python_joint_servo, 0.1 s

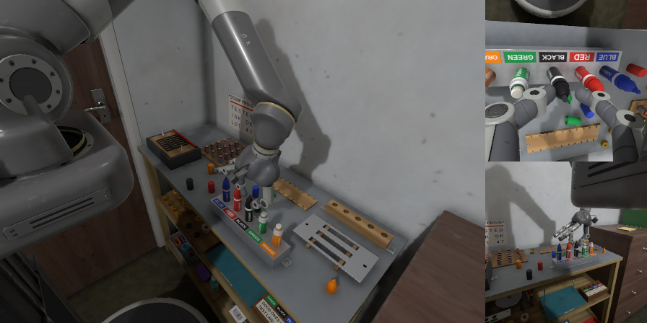R joints -24 56 -49 127 -82 -63 22, 440 -74 128, 1 24 -97, 3 97 24, 24, tips 0 -26 176, 30 123 159, 0 22 178, -30 125 157. Torso joints 913. Base. Camera 80 -430 584, 57 61 -55, 74 -67 2
arm.servo_j([-0.425, 0.970, -0.857, 2.224, -1.433, -1.091, 0.392])
arm.gripper.move(0.024)
arm.move_thumb(0.000, -0.026, 0.176)
arm.move_index(0.030, 0.123, 0.159)
arm.move_middle(0.000, 0.022, 0.178)
arm.move_ring(-0.030, 0.125, 0.157)
torso.move(0.913)
base.move(0.000, 0.000, 0.000)

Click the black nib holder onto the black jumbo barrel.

arm.servo_j([-0.427, 0.970, -0.853, 2.227, -1.429, -1.090, 0.391])
arm.gripper.move(0.021)
arm.move_thumb(0.000, -0.022, 0.175)
arm.move_index(0.030, 0.125, 0.157)
arm.move_middle(0.000, 0.023, 0.178)
